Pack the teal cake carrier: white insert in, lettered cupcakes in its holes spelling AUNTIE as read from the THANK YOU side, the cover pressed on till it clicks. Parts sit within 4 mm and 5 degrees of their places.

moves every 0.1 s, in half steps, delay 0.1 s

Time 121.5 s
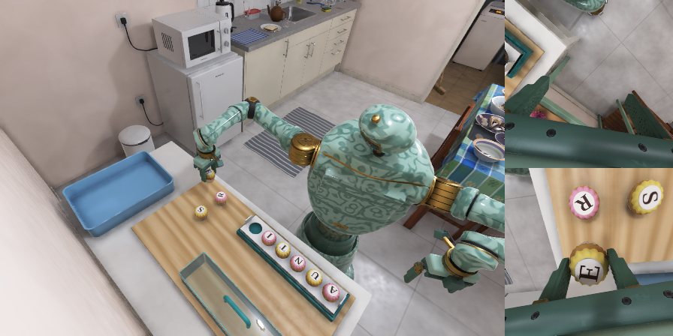C546 R464711432500600500447500415052e506662492 L634691315500600500597500476110e707641318

R535498464500432500500e489512492
R535498464500430500500e486516488
R535500464500430500500e486514488
R537500465501432498500e484514487
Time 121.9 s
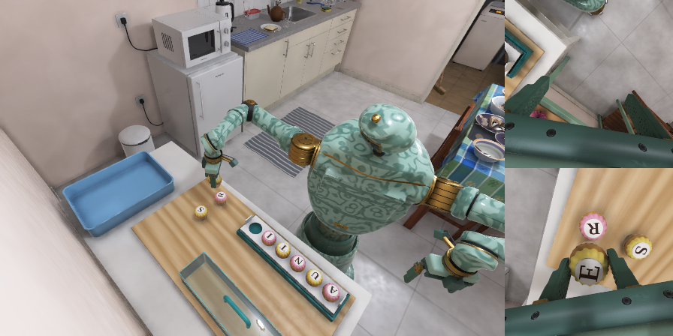C546 R471711425499600500496500400052e504664490 L634691316500600500597500476110e707641318

R537498465501432498500e482512483
R535498464500432500500e482510483
R535500464500432500500e481506481
R534500466500432500500e481506481
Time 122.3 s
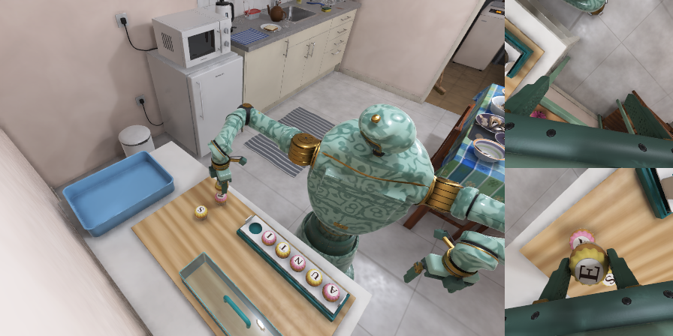C546 R479711417500600500545501411052e500667486 L634691315500600500597500476110e707641318

R535500464500432500500e478508477
R535498464500432500500e478504474
R537498465500432500500e478502474
R537500465500432500500e477502471
